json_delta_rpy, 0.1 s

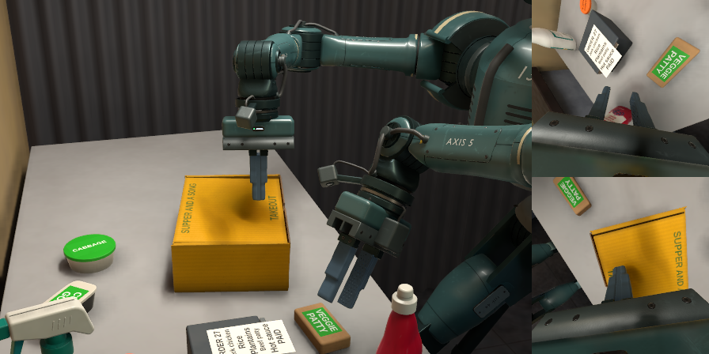R 497 -80 135, 4 18 -98, 97 -25 0, 0. L 472 196 113, 52 25 -82, -75 -33 -57, 36. Base. Camera 759 827 577, -26 -88 -40, -96 29 0

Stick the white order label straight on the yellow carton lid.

{"right": {"position": {"x": 11.8, "y": -9.3, "z": 1.2}}, "left": {"position": {"x": 1.4, "y": -1.3, "z": -0.1}, "rotation": {"roll": 1.3, "pitch": -1.7, "yaw": -0.9}}}
